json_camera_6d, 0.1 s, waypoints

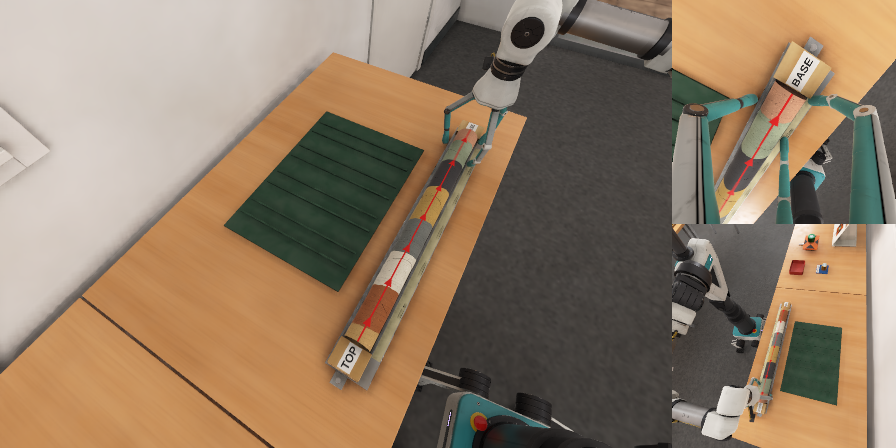R 324 -190 757, 0 49 87, 86 44 -26, 85, tips 0 -52 200, 41 24 200, -41 24 199. Base. Camera 584, -1 -51 -86
{"arm": {"position": [0.324, -0.190, 0.757], "rotation": [0.511, -0.748, 0.424, 0.859, 0.442, -0.256], "gripper": 0.085, "thumb": [0.000, -0.052, 0.200], "index": [0.041, 0.024, 0.200], "middle": [-0.041, 0.024, 0.199]}, "base": [0.000, 0.000, 0.000]}

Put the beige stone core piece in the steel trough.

{"arm": {"position": [0.322, -0.208, 0.726], "rotation": [0.511, -0.748, 0.424, 0.860, 0.442, -0.256], "gripper": 0.085, "thumb": [0.000, -0.053, 0.200], "index": [0.041, 0.024, 0.200], "middle": [-0.041, 0.025, 0.199]}, "base": [0.000, 0.000, 0.000]}
